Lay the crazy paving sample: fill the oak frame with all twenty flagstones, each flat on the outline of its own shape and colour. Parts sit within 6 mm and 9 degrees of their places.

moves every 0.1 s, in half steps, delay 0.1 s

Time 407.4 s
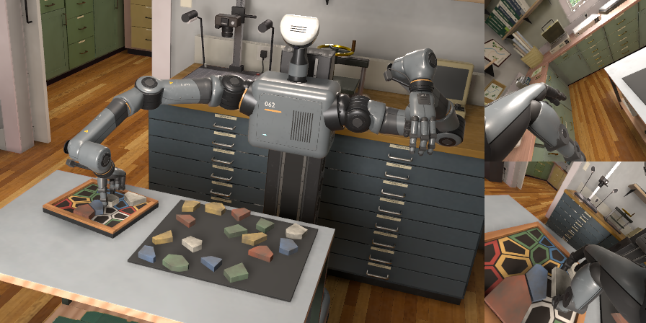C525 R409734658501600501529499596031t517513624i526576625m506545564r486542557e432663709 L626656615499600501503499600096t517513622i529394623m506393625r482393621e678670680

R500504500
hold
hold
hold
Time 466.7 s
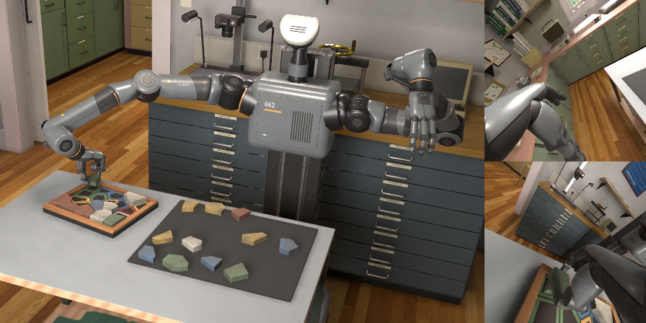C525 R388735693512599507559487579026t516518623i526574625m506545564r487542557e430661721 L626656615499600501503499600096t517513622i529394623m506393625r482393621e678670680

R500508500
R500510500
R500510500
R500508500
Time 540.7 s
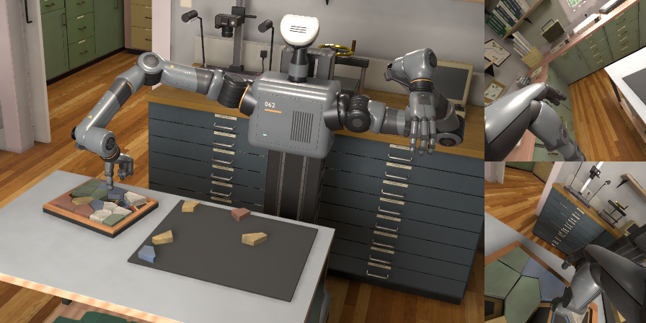C525 R411732682500600501542499591040t517508624i527585625m506544575r487540566e431648729 L626656615499600501503499600096t517513622i529394623m506393625r482393621e678670680

hold
Rt500503500i500497500
hold
Rt500503500i500496500
Rt500503500i500496500
Ri500496500
Rt500502500i500495500
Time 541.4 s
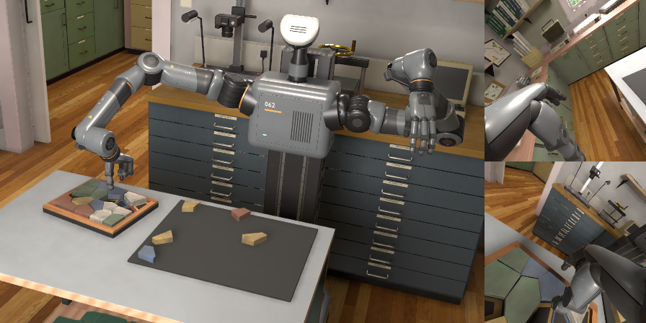C525 R411732682500600502542499591034t517511624i527581625m506544575r487540566e431648729 L626656615499600501503499600096t517513622i529394623m506393625r482393621e678670680

Rt500503500i500495500
Rt500503500i500494500
Rt499504500i499494500
Rt499504500i499493500
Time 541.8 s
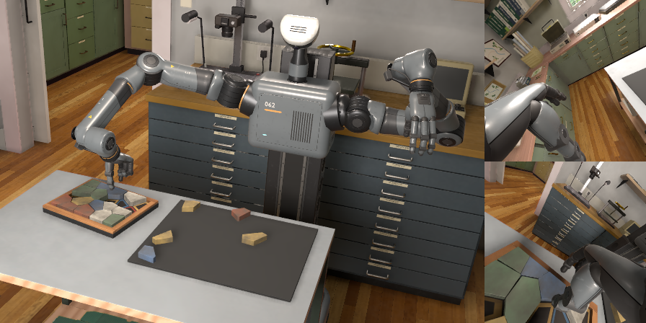C525 R411732682500600502542499591028t517514624i526574625m506544575r487540566e431648729 L626656615499600501503499600096t517513622i529394623m506393625r482393621e678670680

Rt500504500i500493500
Rt500504500i499493500
Rt500505500i499493500
Rt500505500i499493500
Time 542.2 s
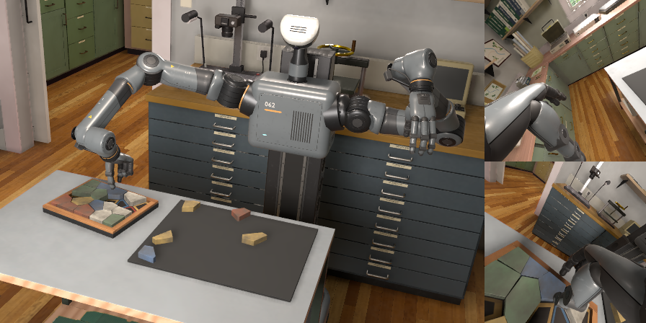C525 R411732682500600502542499591020t517519624i525566625m506544575r487540566e431648729 L626656615499600501503499600096t517513622i529394623m506393625r482393621e678670680

Rt500505500i499493500
Rt500505500i499493499
Rt500506500i499492499
Rt500506500i499493500
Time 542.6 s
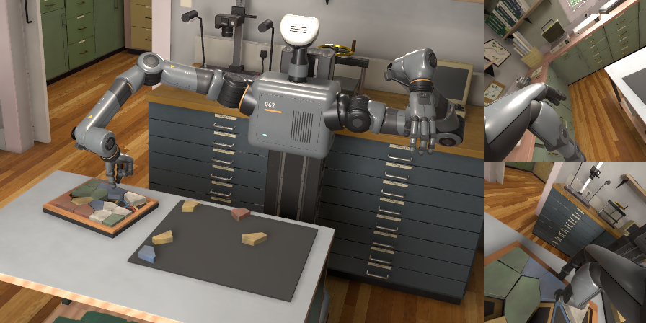C525 R411732682500600502542499591009t517524624i524557625m506544575r487540566e431648729 L626656615499600501503499600096t517513622i529394623m506393625r482393621e678670680

Rt500506500
Rt500506500
Rt500506500
Rt500506500
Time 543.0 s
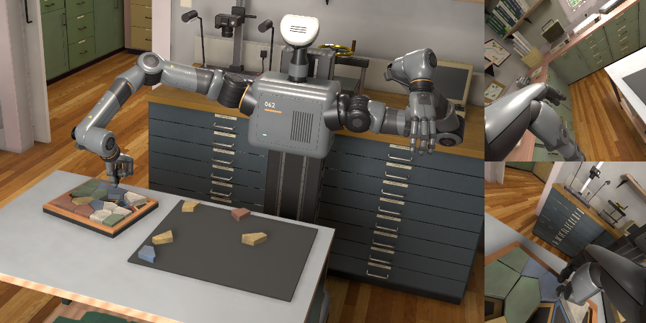C525 R411732682500600502542499591000t517532624i524551625m506544575r487540566e431648729 L626656615499600501503499600096t517513622i529394623m506393625r482393621e678670680

Rt500506500
Rt500506500
R498502500500498500500t500502499i500499500
R496502499500494500500t501506498i500494498m500500499r500500499
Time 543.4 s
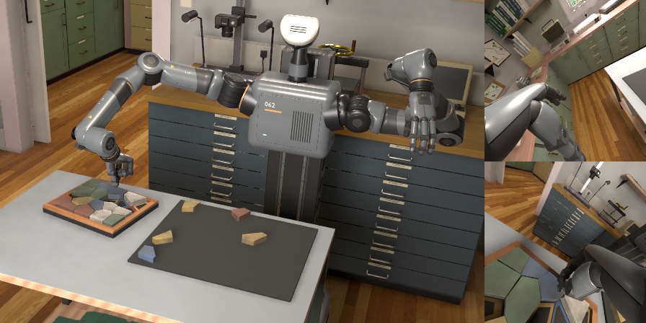C525 R411732682500600502542499591000t517537624i524551625m506544575r487540566e431648729 L626656615499600501503499600096t517513622i529394623m506393625r482393621e678670680

R493502497500484500500t501509496i499490496m500500497r500500497
R485502493500472500500t501508498i499492497
R477502492500458500500t501504499i500497499m500500497r500500497
R467502490500444500500m500500497r500500497
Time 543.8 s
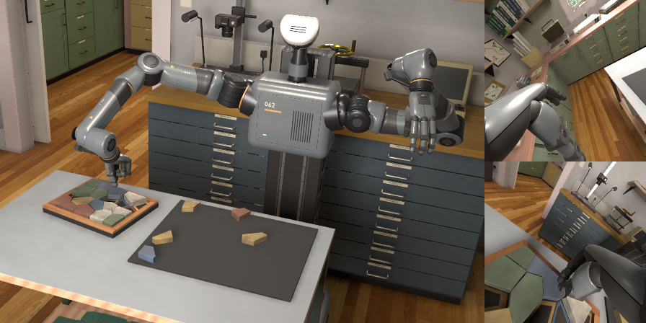C525 R409733682500600502531499595000t516540623i524549624m506544572r487540564e431648728 L626656615499600501503499600096t517513622i529394623m506393625r482393621e678670680

R464502487498436500500t501503499m500500497r500501498
R462500487498432500500
R460500486500430500500i500497499e503488507
R460502486500430500500e504486513
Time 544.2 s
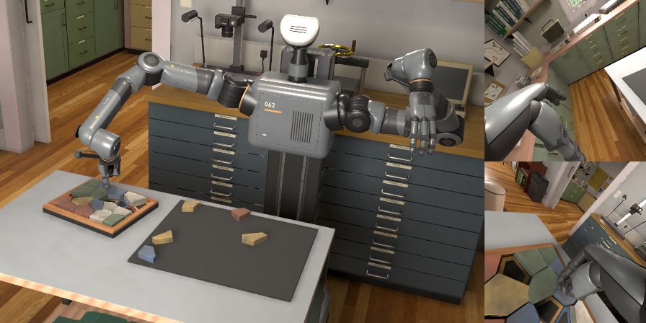C525 R401733679500600500485500599000t516539623i524550625m506544569r487541561e431647728 L626656615499600501503499600096t517513622i529394623m506393625r482393621e678670680

R460502486500430500500e502490523
R461502489498430500500e500494531
R461502489498430500500
R461500489500434502500
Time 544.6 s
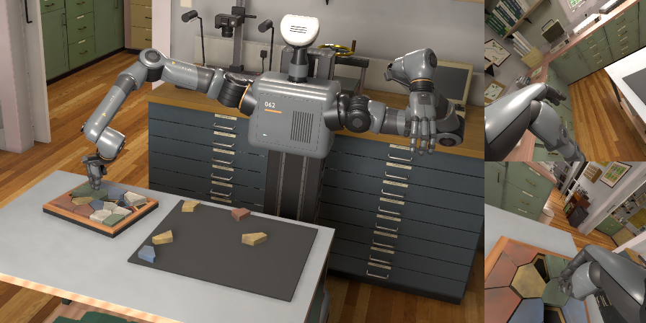C525 R392734676500600500437500577000t516539623i524550625m506544569r487541561e432645732 L626656615499600501503499600096t517513622i529394623m506393625r482393621e678670680

R464500487500438502500
R469502490500446500500
R477504494500460500500
R485504495498474500500
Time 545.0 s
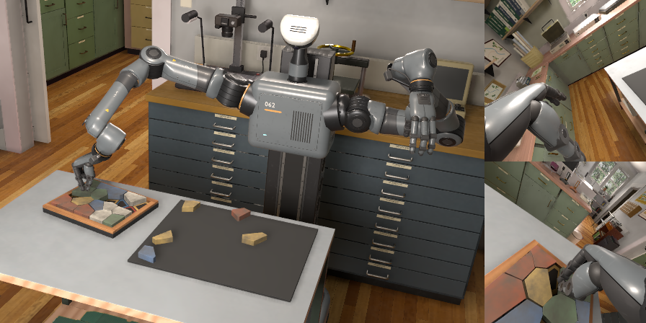C525 R385734674500600500411500545000t516539623i524550625m506544569r487541561e432645739 L626656615499600501503499600096t517513622i529394623m506393625r482393621e678670680

R493506497498486500500t501503499
R496506499500494500500
R498504500500498500500
R500502500
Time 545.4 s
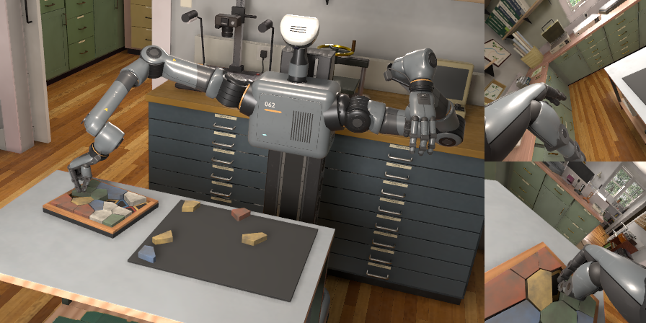C525 R382735673500600500404500529000t516539623i524550625m506544569r487541561e432645741 L626656615499600501503499600096t517513622i529394623m506393625r482393621e678670680

hold
hold
hold
R500504500500506500500
R498508502500510500500
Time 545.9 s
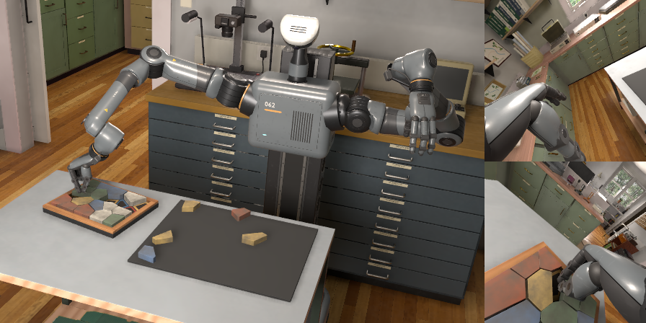C525 R382736673500600500404500528000t516539623i524550625m506544569r487541561e432645741 L626656615499600501503499600096t517513622i529394623m506393625r482393621e678670680

R498516502500512500500
R500522500500510500500
R502522500500506500500
R502520500500504500500
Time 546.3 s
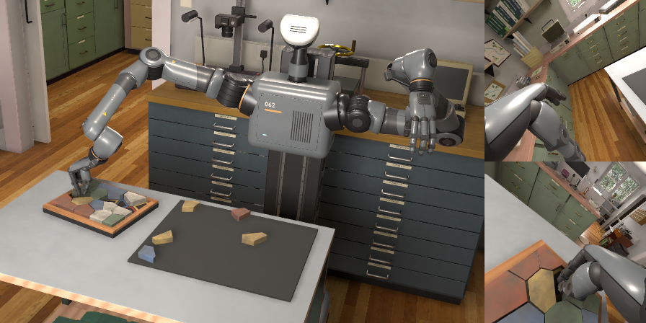C525 R382739673500600500407500536000t516539623i524550625m506544569r487541561e432646737 L626656615499600501503499600096t517513622i529394623m506393625r482393621e678670680

R500512498
R501504496
R501498496
R501498496
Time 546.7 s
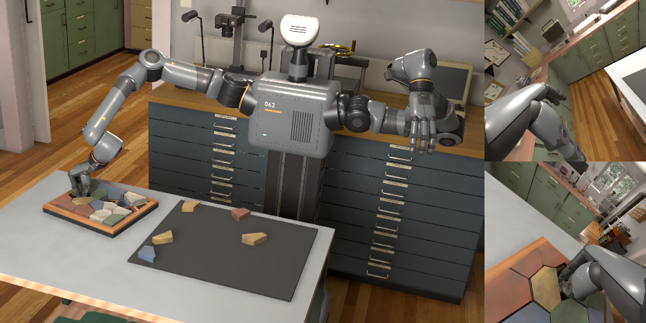C525 R382742673500600500407500537000t516539623i524550625m506544569r487541561e431647735 L626656615499600501503499600096t517513622i529394623m506393625r482393621e678670680

R501500496
hold
R500498502t501502499
R499496504
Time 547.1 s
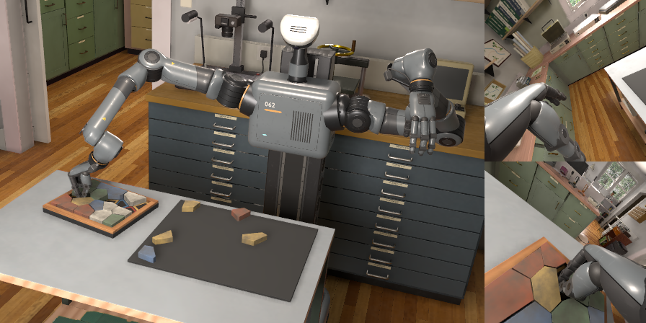C525 R382742672500600500407500537000t516539623i524550625m506544569r487541561e431647735 L626656615499600501503499600096t517513622i529394623m506393625r482393621e678670680

R499488504i500498499
R499478504i500498499
R500470502
R500470500
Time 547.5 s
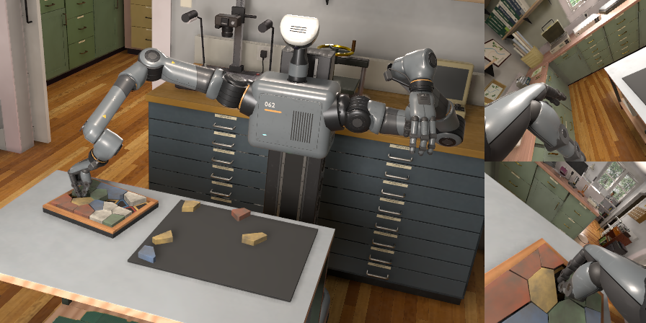C525 R382740673500600500407500537000t516539623i524550625m506544569r487541561e432646737 L626656615499600501503499600096t517513622i529394623m506393625r482393621e678670680

R500476500
R500484500
hold
hold
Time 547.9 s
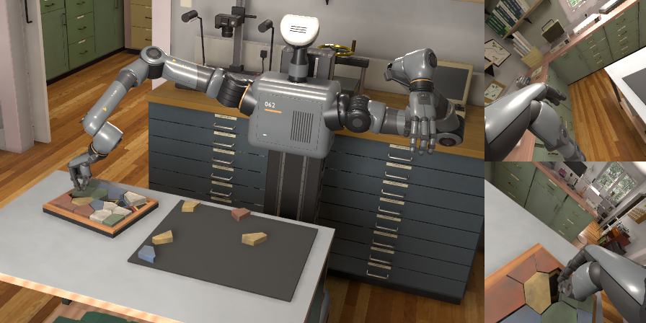C525 R382734673500600500407500537000t516539623i524550625m506544569r487541561e432645739 L626656615499600501503499600096t517513622i529394623m506393625r482393621e678670680

hold
R500498500t501500500i500501500m500500501
R500496500t500488501i501514502m500500503r500500502
R500496500t500474501i502525502m500500505r500499505
R502496500t500472500i502525500m500500505r500499505
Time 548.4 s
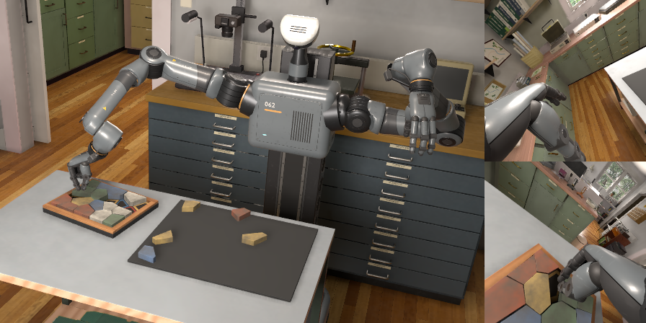C525 R382733673500600500407500537000t516537623i524553625m506544570r487541562e432645739 L626656615499600501503499600096t517513622i529394623m506393625r482393621e678670680

R506496499500502500500i502521499
R515496495500504500500
R539496487500506500500t500497500
R565498480500510500500t501500500i500501499
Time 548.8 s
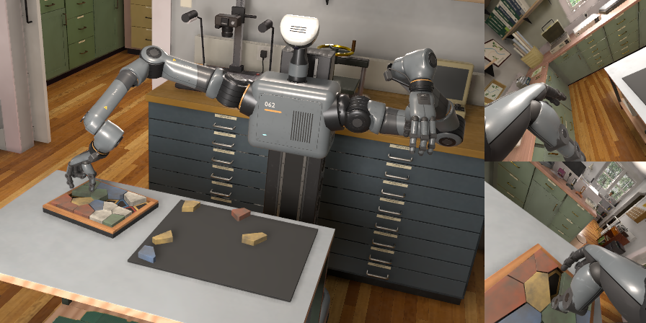C525 R384732672500600500408500539036t516510623i527582625m506543575r487540566e432645739 L626656615499600501503499600096t517513622i529394623m506393625r482393621e678670680

R591500472500516500500t500501500e500492467
R610500466500518500500e501490451
R621500462502520500500e503490442
R627502461502522500500e505494430
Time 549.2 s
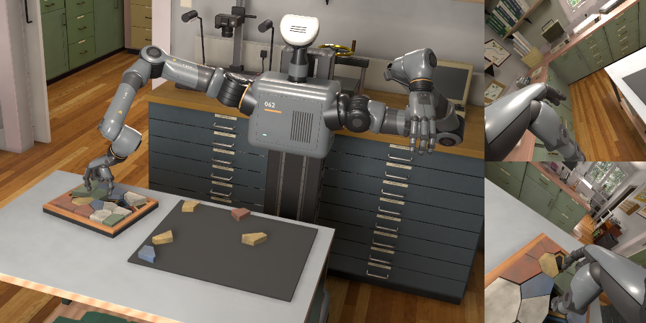C525 R399732668500600499411500546037t517510623i527582625m506543575r487540567e432643734 L626656615499600501503499600096t517513622i529394623m506393625r482393621e678670680

R628500459500524500500e508496424
R628500459500522498500e513498419
R627502461500522498500
R625500460500522500500
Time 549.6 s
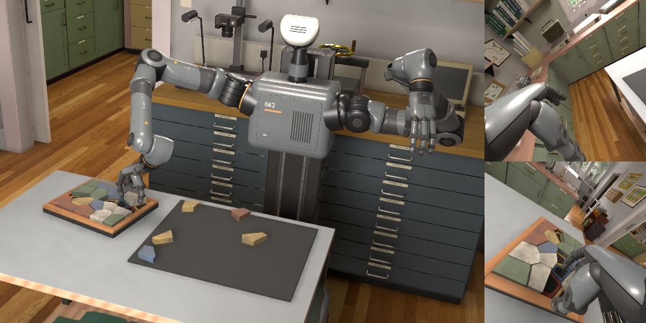C525 R429732658499600500421499562037t516510623i527583625m506543575r487540567e434642717 L626656615499600501503499600096t517513622i529394623m506393625r482393621e678670680

R625500460500522498500
R628500459500522498500
R630502459502522498500e546514409
R627502461502522498500e553516412
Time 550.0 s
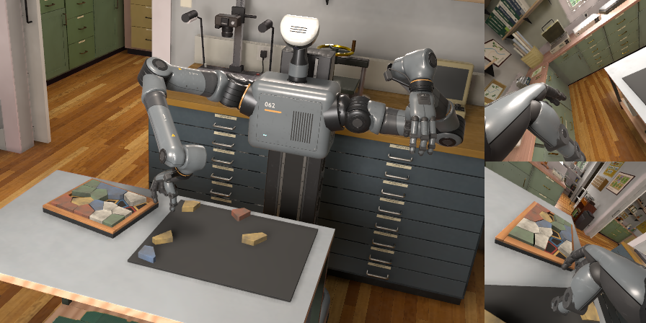C525 R457732649498600500433499574037t516510623i527583625m506543575r487540567e440645698 L626656615499600501503499600096t517513622i529394623m506393625r482393621e678670680

R626500458500522500500e558520419
R625500460500522500500e563524424
R627500461498522498500e568528429
R625500460498522498500e573528436
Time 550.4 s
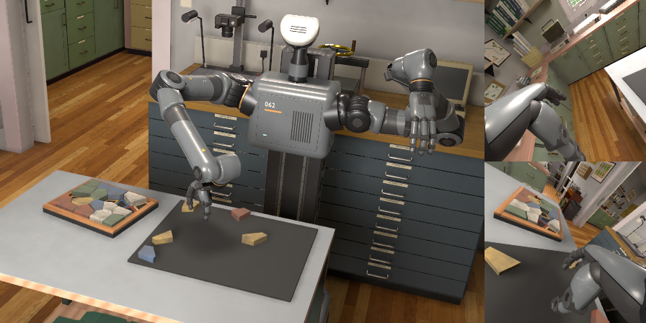C525 R484732640498600502446497584037t516510623i527583625m506543575r487540567e453649680 L626656615499600501503499600096t517513622i529394623m506393625r482393621e678670680

R621500462500522498500e578526443
R617500463500520498500
R602504468498518500500
R582508473498514500500
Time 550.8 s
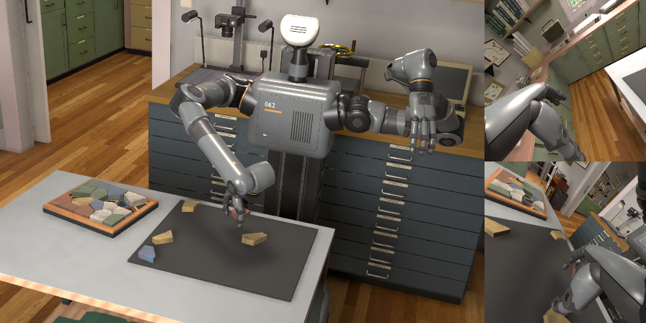C525 R511732632498600502460497592037t516510623i527583625m506543575r487540567e470655666 L626656615499600501503499600096t517513622i529394623m506393625r482393621e678670680

R559512480498510498500
R537516489498506498500
R516518493498504500500
R505518497
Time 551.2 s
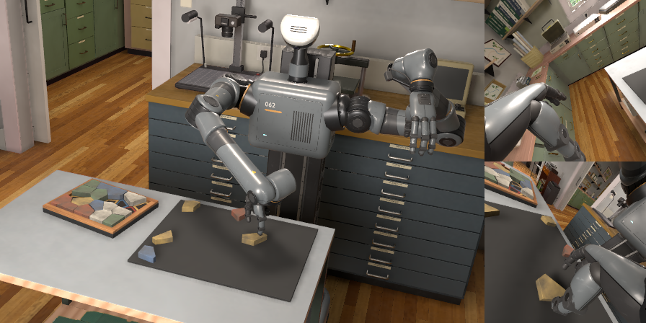C525 R525734627498600502468497595037t516510623i527583625m506543575r487540567e481660661 L626656615499600501503499600096t517513622i529394623m506393625r482393621e678670680

R500512500
R498506500
hold
hold
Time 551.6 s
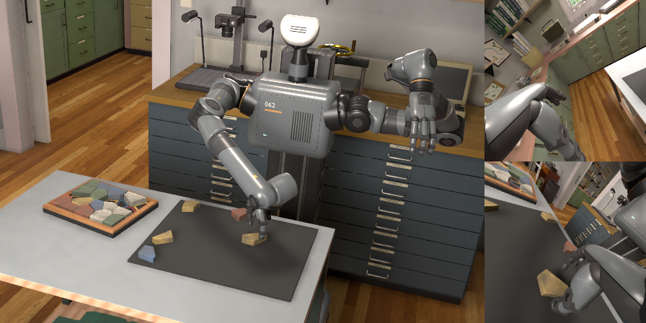C525 R526737627498600502469498595037t516510623i527583625m506543575r487540567e482662661 L626656615499600501503499600096t517513622i529394623m506393625r482393621e678670680

hold
R500506500t500504500i499495500
R500514500
R500520502t500504500i499495500
R500522502t501503500
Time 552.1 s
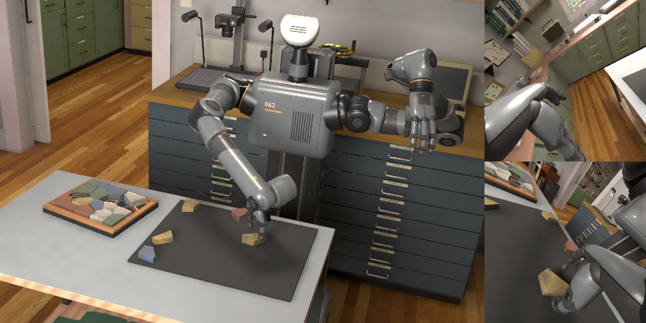C525 R526738627499600502469498595034t516512623i527580625m506543575r487540567e482663661 L626656615499600501503499600096t517513622i529394623m506393625r482393621e678670680

R500518500t500501500i500498500
R500512500t500505500i499494500m500500498r500500498
R500506500t500499500i500500501m500501500r500500501
Rt500504500i500496500r500500499
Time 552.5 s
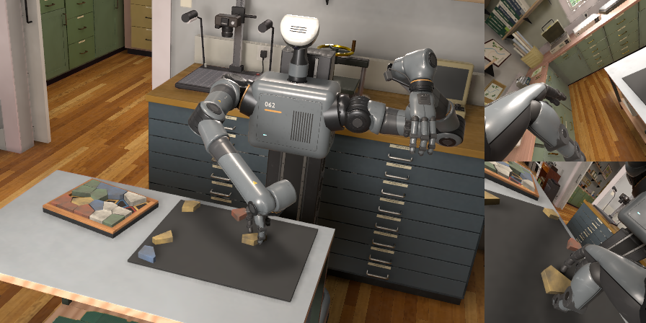C525 R526742627498600502469498595029t517515623i526576625m506544575r487540566e483665661 L626656615499600501503499600096t517513622i529394623m506393625r482393621e678670680

Rt500499500i500503500m500500501r500500501
Ri500502500
Rt500502500i500497500
Rt500505500
Ri499495500
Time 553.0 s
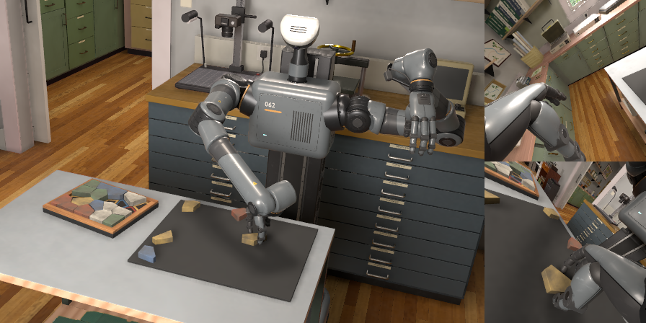C525 R526743627499600502469498595026t517516623i526575625m506544575r487540567e483665661 L626656615499600501503499600096t517513622i529394623m506393625r482393621e678670680

Rt500504500i500495500
Rt500499500i499495500
Rt500501500i500498500
Rt501506499i500495498m500500498r500500498
Rt501509499i500495498m500500497r500500497
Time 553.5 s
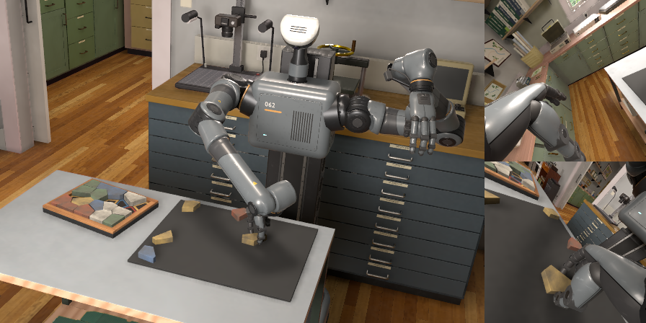C525 R526743627499600502469498595021t516519624i525569625m506544575r487540567e483665661 L626656615499600501503499600096t517513622i529394623m506393625r482393621e678670680

Rt501510499i500493499m500500497
R500492500m500500497r500500497
R500482500t501507499i499492499m500500497r500500497
R500472500i499491498m500500497r500500497
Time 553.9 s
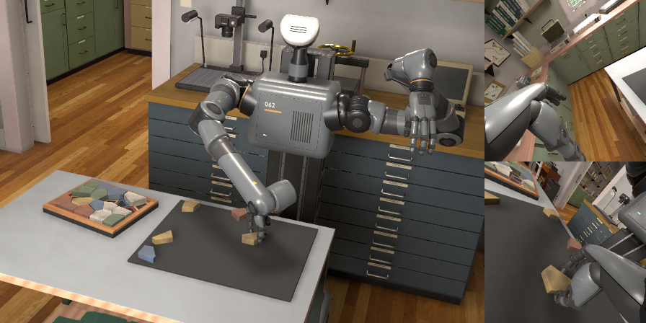C525 R526742627499600502469498595018t516522624i526569625m506544571r487540563e483665661 L626656615499600501503499600096t517513622i529394623m506393625r482393621e678670680

R500464502t501507499m500500497r500500497
R495462503502502500500m500500497r500500497
R487466504m500500497
R468476510500504500500
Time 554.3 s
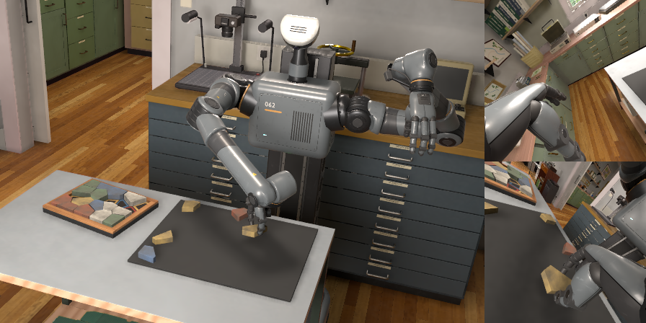C525 R525735627499600502469498595019t516521624i525569625m506544567r487540559e481661661 L626656615499600501503499600096t517513622i529394623m506393625r482393621e678670680

R446486516500506500500t502508499m500500497r500501499
R420494526500506500500
R400500532500508500500
R390500534500510500500m500501499r500501499
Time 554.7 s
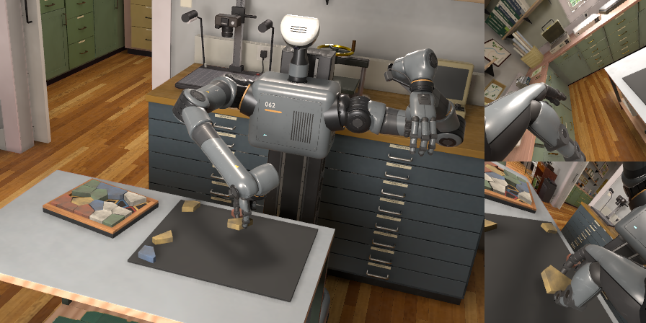C525 R512732631499600502474498596019t516521624i525569625m506544564r487541558e470657666 L626656615499600501503499600096t517513622i529394623m506393625r482393621e678670680

R384500535502510500500
R381500537502510500500e427480562
R383500537502512500500e435482563
R386498536500512500500e444486563
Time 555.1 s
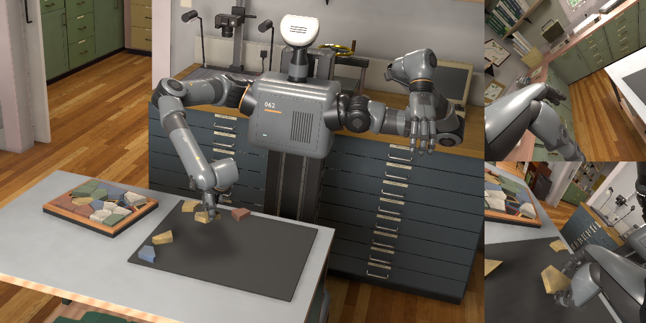C525 R489732638499600502480498598019t516521624i525569625m506545563r487542557e453654679 L626656615499600501503499600096t517513622i529394623m506393625r482393621e678670680

R385498538500510502500e449486566
R383500537500510502500e455488567
R383500537502510500500e462492564
R381498537502510500500e469494559
